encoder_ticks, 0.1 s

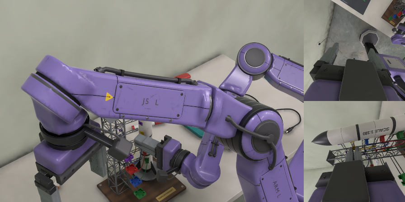R joints 108 -2 55 105 -24 118 -1, 550 59 216, 100 1 0, 0 0 -100, 7. L joints 160 -7 -65 62 84 -149 8, 368 470 562, 0 0 -100, 0 -100 0, 94. Torso joints 729. Camera 11 765 1132, 44 -62 -65, -82 -57 -1
3275,2023,2675,3243,1772,3393,2031,7,3867,1970,1311,2755,3007,350,2135,94,729

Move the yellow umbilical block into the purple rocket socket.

3277,2017,2679,3236,1780,3401,2024,0,3867,1970,1311,2756,3007,350,2135,94,729
